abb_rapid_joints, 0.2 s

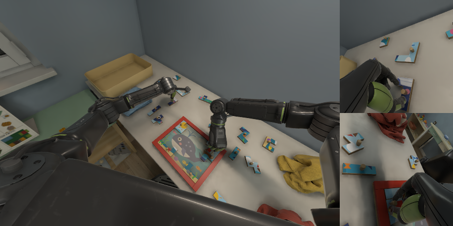R joints 85 28 -115 93 112 -87 -138, 346 -154 34, -1 4 -100, -95 -31 0, 1, tips 16 35 124, 16 59 125, 7 43 71, -10 41 62, -22 39 57. L joints 55 24 -64 79 27 -69 56, 612 126 45, 1 0 -100, -100 -7 -1, 15, tips 15 -26 124, 15 -68 126, 7 -44 74, -10 -40 66, -21 -39 59. Torso joints 405. Base. Camera 95 18 604, 57 14 -81, 24 -97 0
T_ROB_R: MoveAbsJ [84.6,27.5,-115.3,93.3,112.0,-87.0,-138.2], vmax, fine, tool0;
T_ROB_R: g_MoveTo 0.9;
T_ROB_R: Set_thumb [15.6,35.4,123.9];
T_ROB_R: Set_index [15.7,59.1,125.0];
T_ROB_R: Set_middle [6.7,43.4,70.7];
T_ROB_R: Set_ring [-10.3,40.9,62.3];
T_ROB_R: Set_little [-21.8,39.2,56.6];
T_ROB_L: MoveAbsJ [54.8,24.4,-63.9,78.8,26.9,-69.1,55.6], vmax, fine, tool0;
T_ROB_L: g_MoveTo 14.8;
T_ROB_L: Set_thumb [15.3,-26.0,124.3];
T_ROB_L: Set_index [15.4,-67.7,125.6];
T_ROB_L: Set_middle [6.5,-43.8,73.8];
T_ROB_L: Set_ring [-9.8,-40.5,65.7];
T_ROB_L: Set_little [-21.1,-39.0,59.4];
Set_torso [404.9];
Set_base [0.0,0.0,0.0];

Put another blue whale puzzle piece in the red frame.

T_ROB_R: MoveAbsJ [84.6,27.5,-115.3,93.2,111.9,-87.0,-138.2], vmax, fine, tool0;
T_ROB_R: g_MoveTo 0.0;
T_ROB_R: Set_thumb [15.5,37.3,123.5];
T_ROB_R: Set_index [15.7,57.7,124.7];
T_ROB_R: Set_middle [6.7,43.3,70.5];
T_ROB_R: Set_ring [-10.5,41.0,62.2];
T_ROB_R: Set_little [-21.5,39.2,56.4];
T_ROB_L: MoveAbsJ [54.8,24.1,-64.0,78.4,26.7,-69.0,55.6], vmax, fine, tool0;
T_ROB_L: g_MoveTo 13.8;
T_ROB_L: Set_thumb [15.4,-28.5,124.3];
T_ROB_L: Set_index [15.3,-65.1,125.6];
T_ROB_L: Set_middle [6.5,-43.9,74.0];
T_ROB_L: Set_ring [-9.9,-40.6,65.3];
T_ROB_L: Set_little [-20.8,-38.9,59.4];
Set_base [0.0,0.1,0.0];
